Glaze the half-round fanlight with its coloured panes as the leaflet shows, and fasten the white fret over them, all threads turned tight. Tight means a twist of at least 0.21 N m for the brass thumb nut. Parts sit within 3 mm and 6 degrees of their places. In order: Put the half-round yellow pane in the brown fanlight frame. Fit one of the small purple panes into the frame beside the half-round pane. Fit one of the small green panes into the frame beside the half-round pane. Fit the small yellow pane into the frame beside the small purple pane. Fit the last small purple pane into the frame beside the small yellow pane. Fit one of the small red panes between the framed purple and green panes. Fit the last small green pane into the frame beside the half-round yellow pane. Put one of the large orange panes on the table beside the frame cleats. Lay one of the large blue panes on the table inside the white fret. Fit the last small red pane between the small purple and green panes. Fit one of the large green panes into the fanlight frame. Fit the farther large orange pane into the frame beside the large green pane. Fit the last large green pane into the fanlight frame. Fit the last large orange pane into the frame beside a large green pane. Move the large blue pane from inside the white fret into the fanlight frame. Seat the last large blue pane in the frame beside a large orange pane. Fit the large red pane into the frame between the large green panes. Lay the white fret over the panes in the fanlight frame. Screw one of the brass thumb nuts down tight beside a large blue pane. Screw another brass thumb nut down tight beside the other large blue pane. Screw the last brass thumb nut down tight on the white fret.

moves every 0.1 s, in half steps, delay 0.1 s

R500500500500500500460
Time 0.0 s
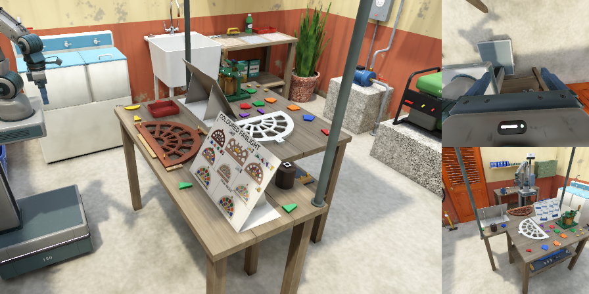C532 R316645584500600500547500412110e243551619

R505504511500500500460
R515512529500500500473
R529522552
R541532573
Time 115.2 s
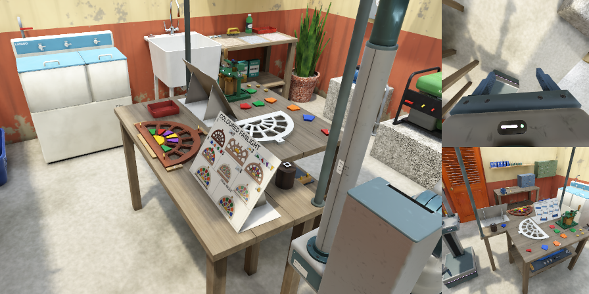C532 R754691495500600500590500456089e702589442

B558499495
B552499497
B541499497
B525499497
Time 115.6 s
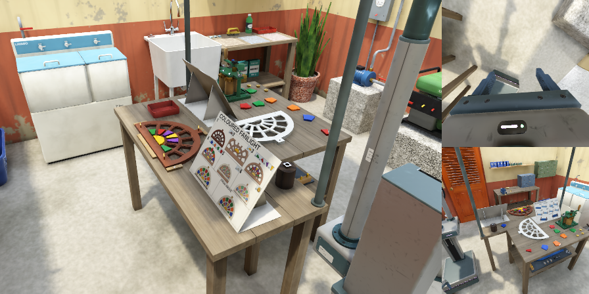C532 R774691506500600500590500456089e720589453

hold
hold
hold
hold
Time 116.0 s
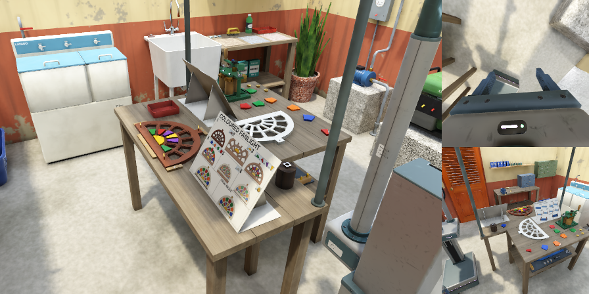C532 R778691506500600500589500455089e723589453

hold
hold
hold
hold
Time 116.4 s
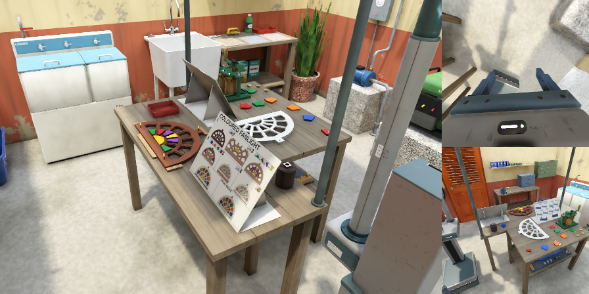C532 R778691507500600500590500456089e722589453

hold
hold
B501500501
B506500506
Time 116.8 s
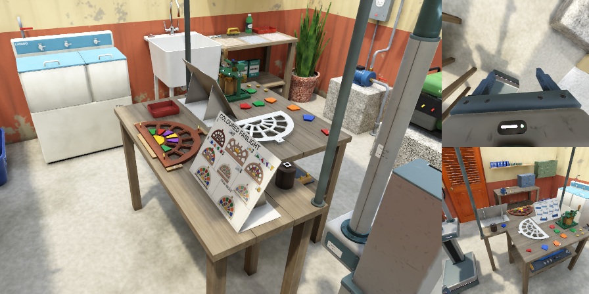C532 R777691507500600500590500456089e722589454

B514500515
B523501526
R499502504 B531501536
B539502544
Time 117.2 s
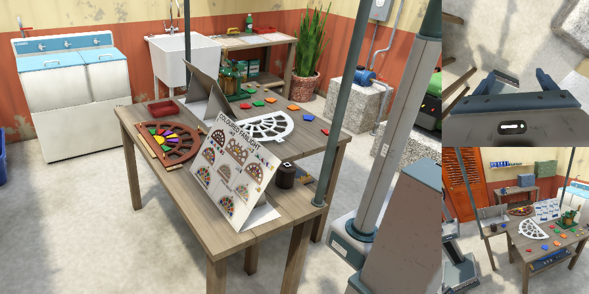C532 R777691520500600500592500462089e725589463

B547502551
B554503559
B560504565
R499500502 B565504571
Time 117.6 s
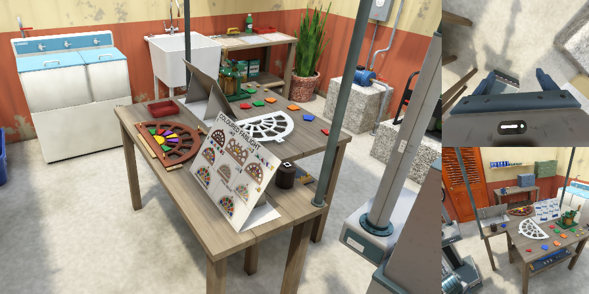C532 R773691548500600500597500474089e729589481

B569505574
B572505578
B574506582
R498500501 B575506582
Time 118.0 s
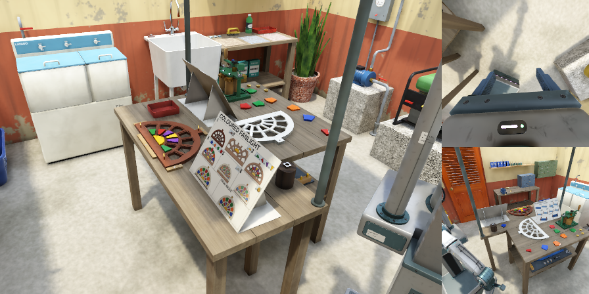C532 R758691591500600500600500496089e730589515

B576506582
B575506581
B574506580
B571506577
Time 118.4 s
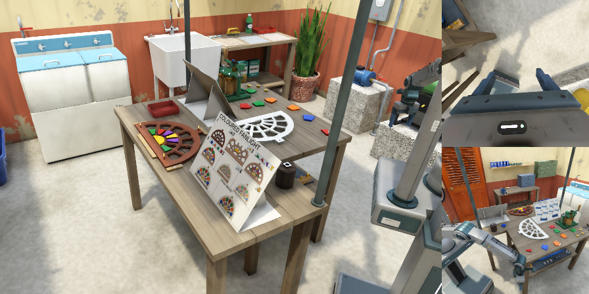C532 R729691637500600500597500522089e720589561

B567505571
B562504566
B556504559
B550503554
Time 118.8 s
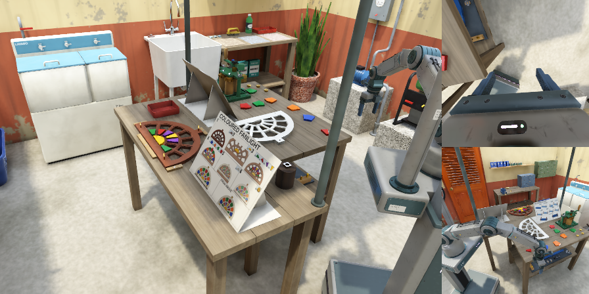C532 R700691666500600500591500541089e706589589

B543503546
R501498498 B536502537
R504500499 B528502529
B519501519
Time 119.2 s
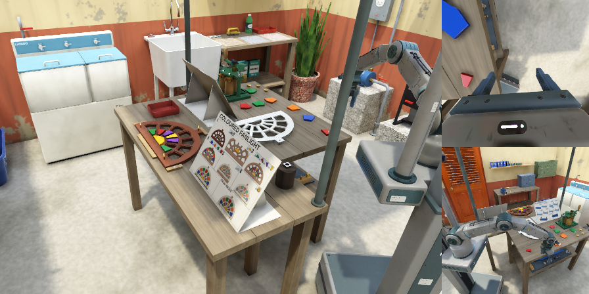C532 R681691679500600500586500551089e697589602

B510501510
R503498497 B505501506
B509501514
B519501530
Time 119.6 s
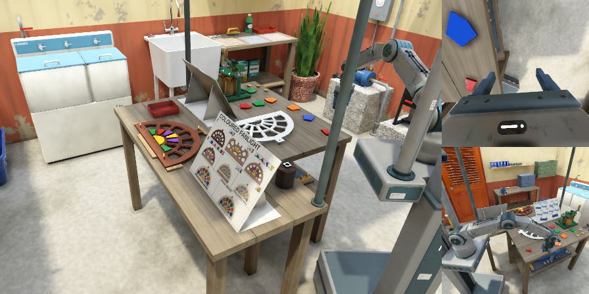C532 R676691682500600500585500553089e693589608

R495502504 B530502546
R495502504 B539503555
R496500501 B546503562
B551504568
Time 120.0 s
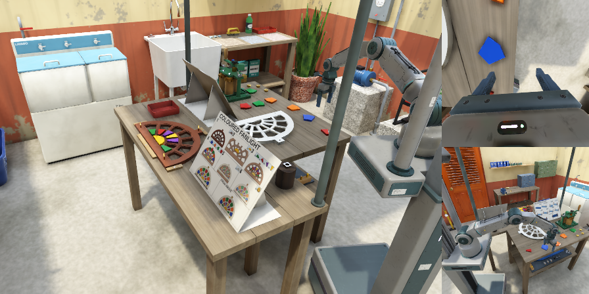C532 R646691691500600500575500566089e675589620

B553504573
R498500499 B553504575
B551504571
B546503565
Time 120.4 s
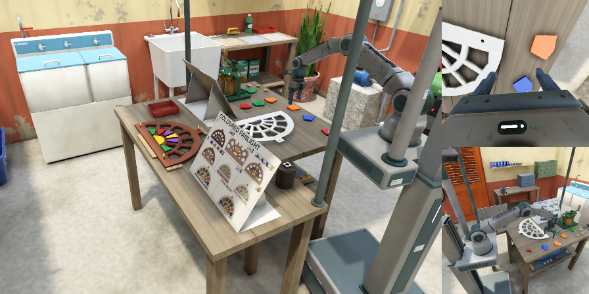C532 R604691696500600500559500581089e648589633

R502500499 B539502555
B531502542
R504498501 B521501528
B511501512
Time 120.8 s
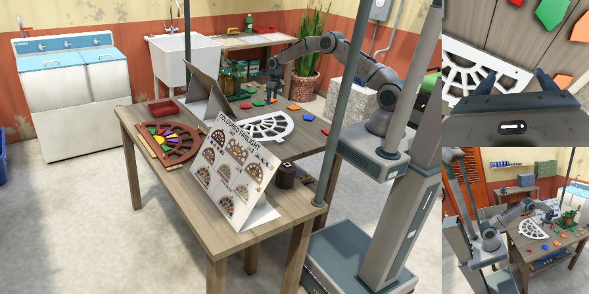C532 R577691695500600500547500588089e630589638

R507498502
hold
hold
hold
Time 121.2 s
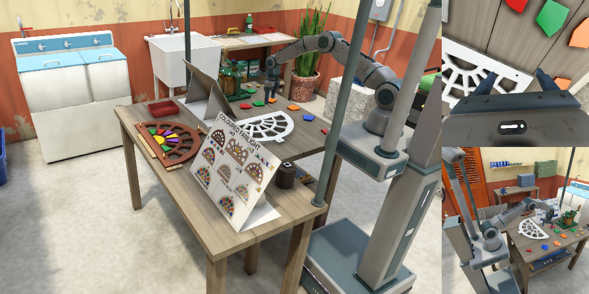C532 R578691696500600500547500588089e630589639

hold
hold
hold
hold
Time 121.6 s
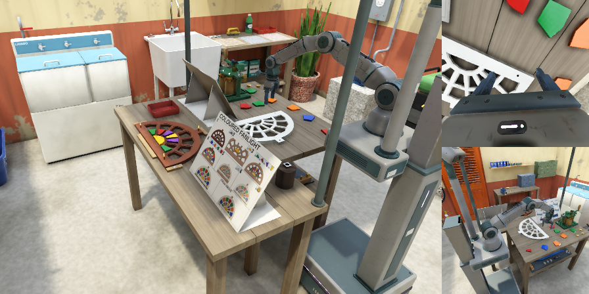C532 R578691696500600500547500588089e630589639

hold
hold
R518500511500504500500 B500500500
R541502523500510500500
R567504540500518500500
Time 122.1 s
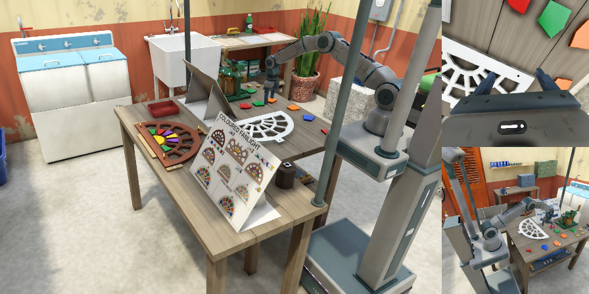C532 R578691696500600500547500588089e630588639

R582504550500526500500
R592504555500534500500
R597506556500540500500
R597510556500540500500
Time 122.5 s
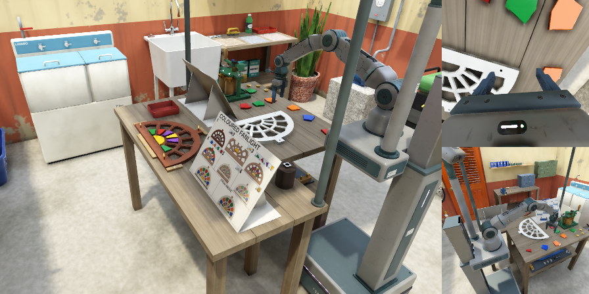C532 R594692705500600500562500578089e637588643

R592516553500538500500
R582524548500530500500
R569532540500524500500
R546542528500516500500
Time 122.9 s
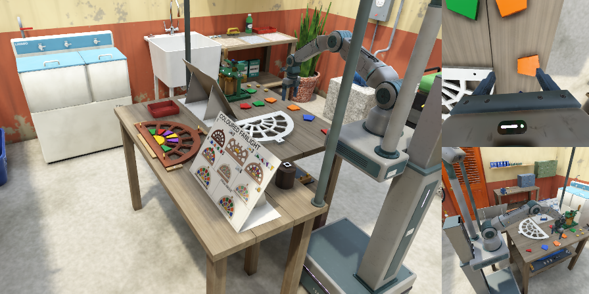C532 R614696717500600500581500558089e647592650

R526542517
R511530507502504499500
hold
R500500500
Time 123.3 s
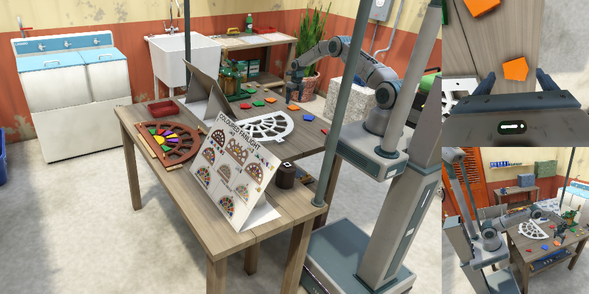C532 R619703720500600500585500553089e648597651

hold
R502502499
R505512494
R507524489
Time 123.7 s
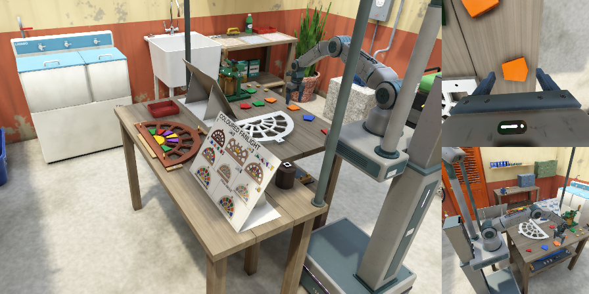C532 R620703720500600500585500553089e649596651

R505534490
R501534498
R500528500
R500520500
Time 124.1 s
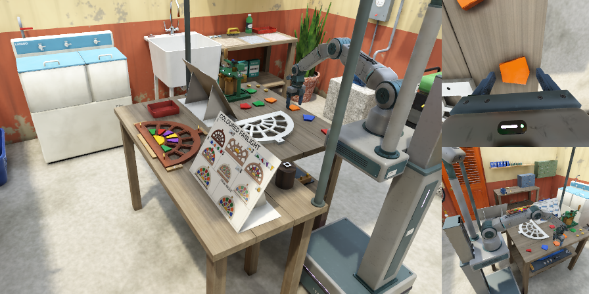C532 R620709719500600500585500553089e648599652

R500510500
hold
hold
R500500500498500501466
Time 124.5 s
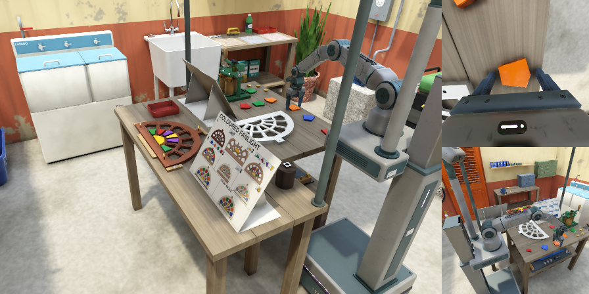C532 R620711719500600500585500553089e648601652

hold
hold
hold
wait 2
R499476498
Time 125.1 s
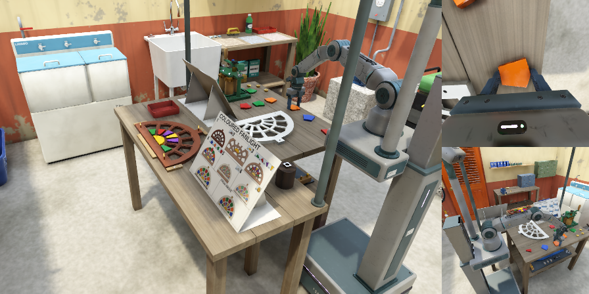C532 R620711719500600500585500553066e649601653

R494452494
R480426477502496499500
R461420455500492500500
R439432431500490500500
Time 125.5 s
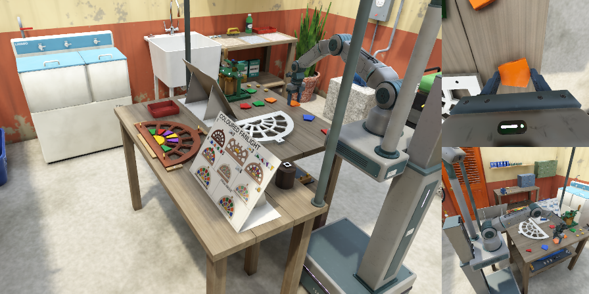C532 R617699714500600500583500555066e647589649

R423456413500488500500
R413480401500486500500
R410492398500484500500
R410500398498484501500
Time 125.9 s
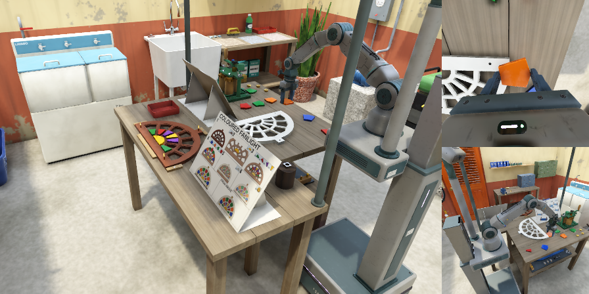C532 R600693695500600501578500563066e638578639

R413500399498482501500
R411500400500482500500
R412500397500482500500
R410498398500480500500
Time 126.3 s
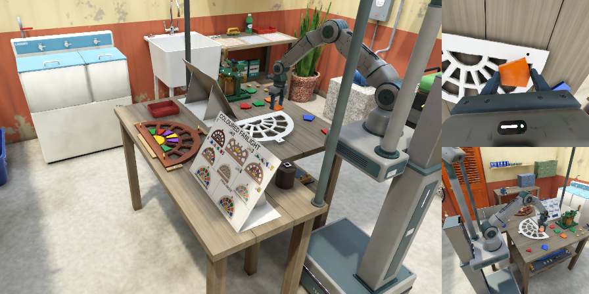C532 R582693675500600500569500572066e628574629

R413498399500480500500
R413498401500480500500
R413500399498480501500
R413500399498480501500
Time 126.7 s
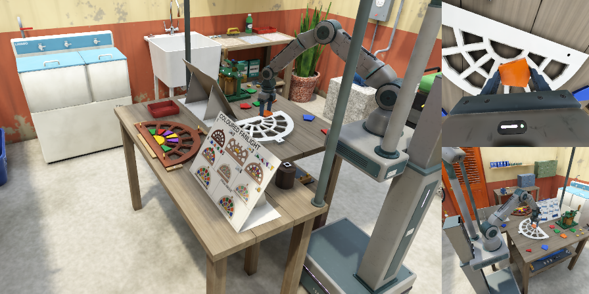C532 R564693654500600500558500581066e618574619

R413500399500480500500
R412498397500480500500
R410498398500482500500
R413500399500482500500
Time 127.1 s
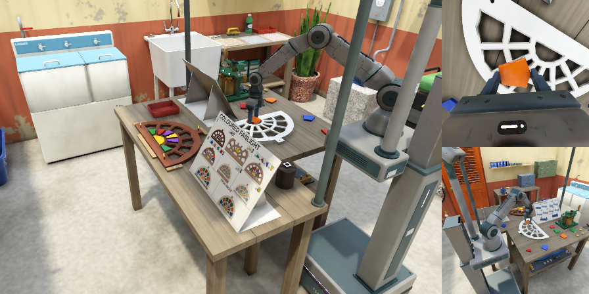C532 R546693634500600500547500588066e608577608

R413500399501484502500
R412500397501484502500
R413504399500484500500
R419518408500486500500
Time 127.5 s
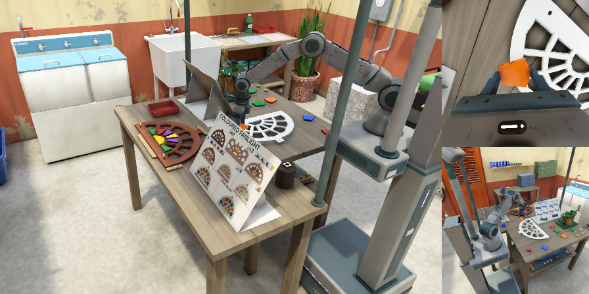C532 R528694613500600500536500593066e599584597

R432534421501490502500
R451550442501492502500
R467558462500494500500
R481556481498496501500
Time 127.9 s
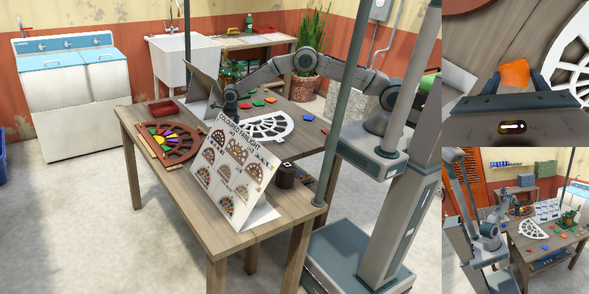C532 R517703600500600500530500595066e592598589

R491544492
R498524499
hold
hold
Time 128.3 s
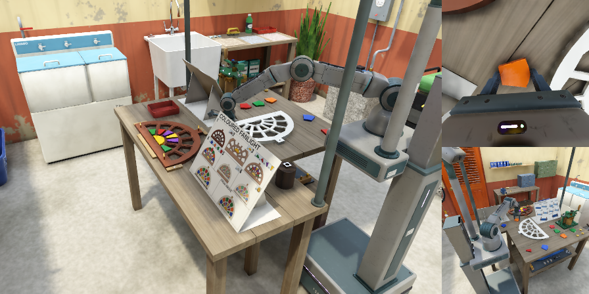C532 R516709599500600500529501596066e590604589

hold
R502500499
R502504499
R500508500
R501508502
R500506500
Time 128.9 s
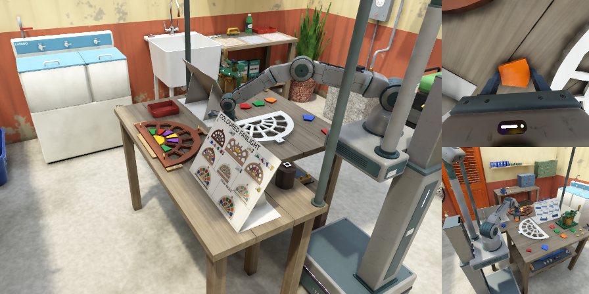C532 R516710599500600500530501596066e590605589

R500504500
R500506500
R500506500
R500508500
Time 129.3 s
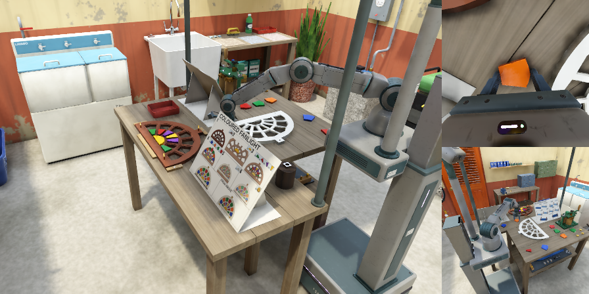C532 R516711599500600500530500596066e590606589

R500500500
hold
hold
hold
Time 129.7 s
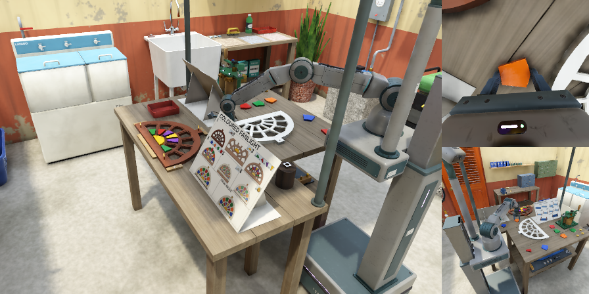C532 R516711599500600500530500596066e590606589

hold
hold
R500500500500500500513
hold
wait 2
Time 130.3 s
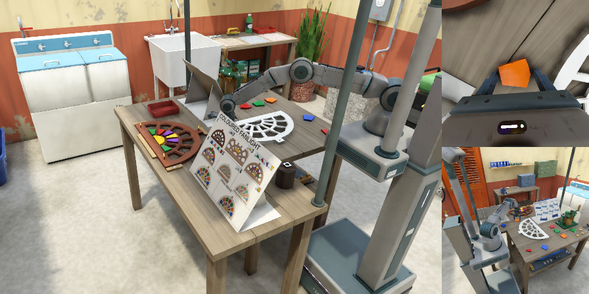C532 R516711599500600500530500596079e590606589

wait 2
R502478501
R507454504
R522428516
R540422529500500500510
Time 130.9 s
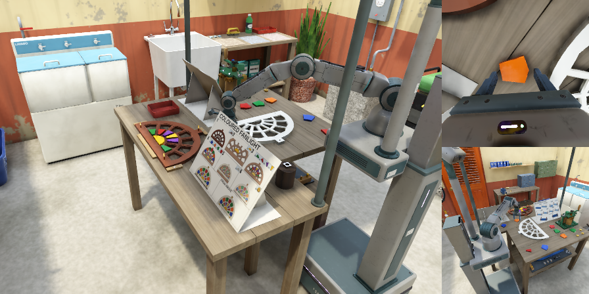C532 R517704600500600500529500596079e592598590

R568432550
R591454566
R603478577
R606492578499502498500
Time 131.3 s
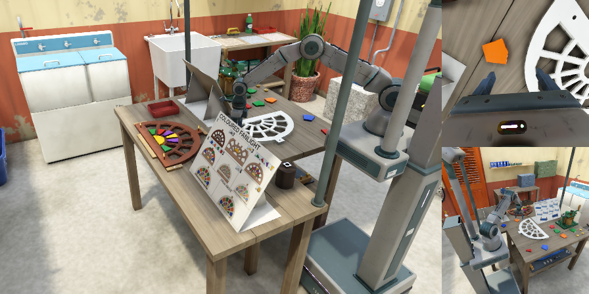C532 R534693613499600500529500596089e602579598

R608500578
R608500578502502499500
R608500578
R606500578499502498500
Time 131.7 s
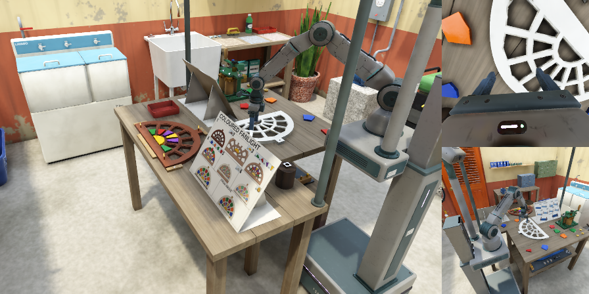C532 R553693626499600500531500595089e610571605

R606500578499502498500
R608500580
R608500578500502500500
R608500578
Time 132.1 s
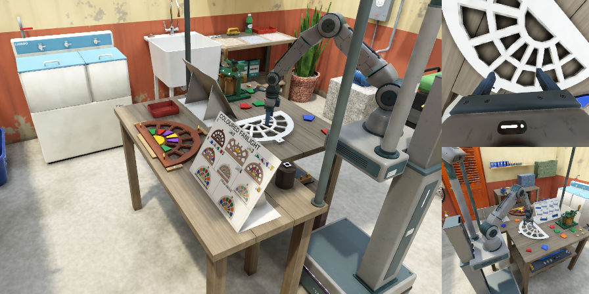C532 R577693644499600500532500595089e624564617

R608500578
R608500578
R608500578499502498500
R606500578
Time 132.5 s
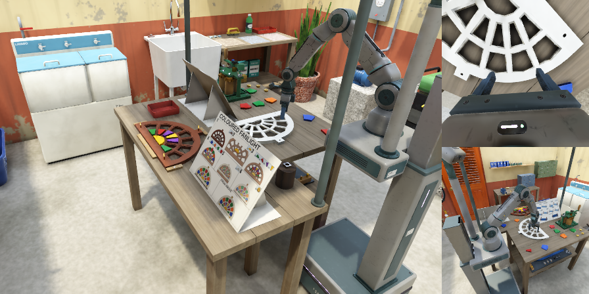C532 R596693658499600500532500595089e635562625

R608500578502502499500
R607500576502502499500
R603504575
R597510571
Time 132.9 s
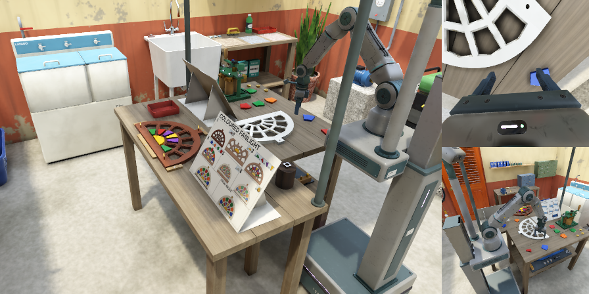C532 R620693675500600500534500594089e652562635

R583520560
R569530548500502500500
R545538532
R527542521
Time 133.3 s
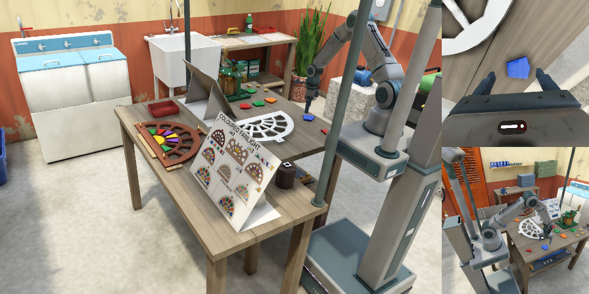C532 R634699685500600500534500594089e661568642

R511528509
hold
hold
hold
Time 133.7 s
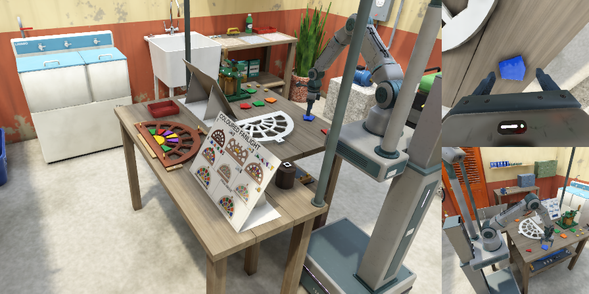C532 R636702687500600500534500594089e661570644

R500514494
R501526489500498500500
R501534489
R499532498
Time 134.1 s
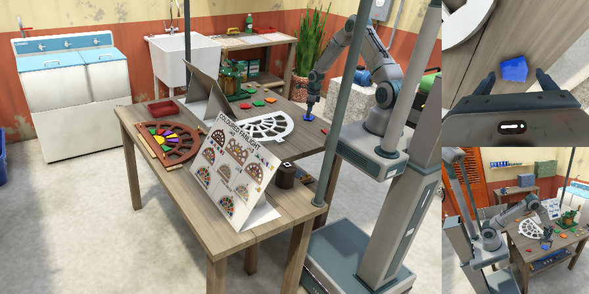C532 R636707685500600500534500594089e660573645

R500528500
R501522502
hold
hold
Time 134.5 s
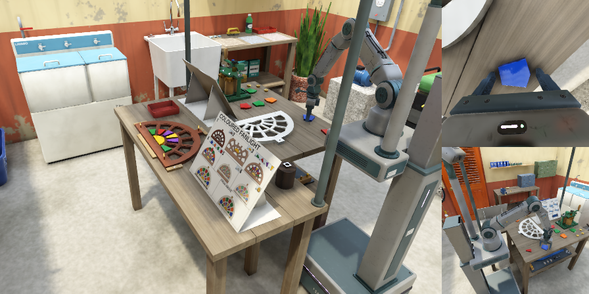C532 R636711685500600500534500594089e659576647

R499500498
R499500498500500500466
hold
hold
hold
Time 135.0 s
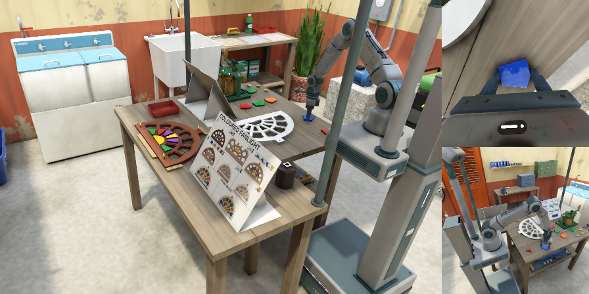C532 R636711685500600500534500594066e659576647

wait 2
R500478500
R496454495500498500500
R486432481500490500500
R470424465500480500500
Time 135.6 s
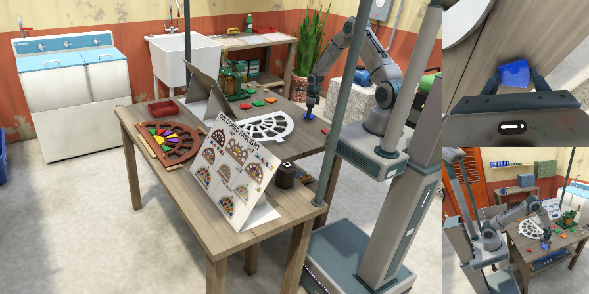C532 R635705684500600500533500595066e660570643

R451436442499472498500
R435454424499468498500
R428478415500464500500
R428490415500460500500
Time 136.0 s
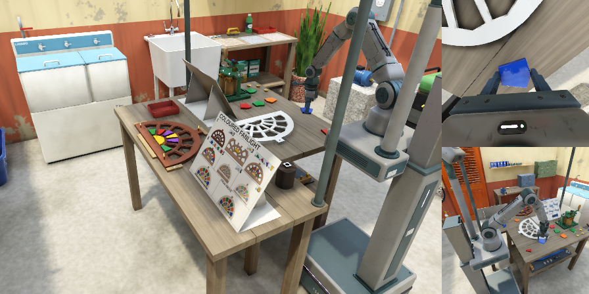C532 R627695674500600500516499599066e657562636

R430498417498458501500
R429498417498456501500
R431500419500454500500
R431500419500454500500
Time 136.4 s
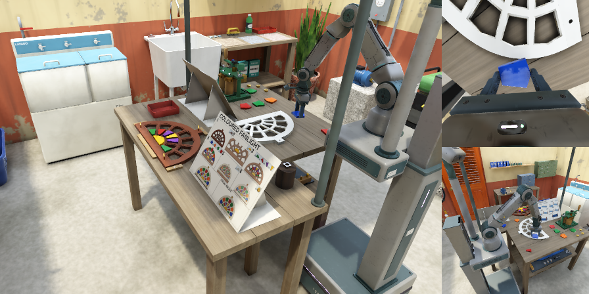C532 R611693655500600500483500598066e646558628

R432500421500454500500
R432500421500454500500
R434500420500454500500
R433500418500454500500
